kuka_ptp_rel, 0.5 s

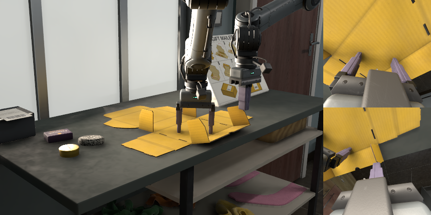R joints 17 17 -92 91 -46 -67 134, 110 -3 85, 0 0 -100, 3 -100 0, 0. L joints -20 16 -36 85 -1 -60 -3, 186 132 15, 0 0 -100, -68 -74 0, 88. Torso joints 768. Base. Camera -664 906 384, 77 -58 -25, -60 -80 1

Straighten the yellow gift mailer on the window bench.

R: PTP_REL {A1 2.40, A2 -0.06, A3 4.66, A4 -0.51, A5 -4.93, A6 1.00, A7 0.19}
R: GRIP(0.4)
L: PTP_REL {A1 -0.11, A2 0.06, A3 -0.02, A4 0.17, A5 0.02, A6 -0.07, A7 0.02}
L: GRIP(88.0)
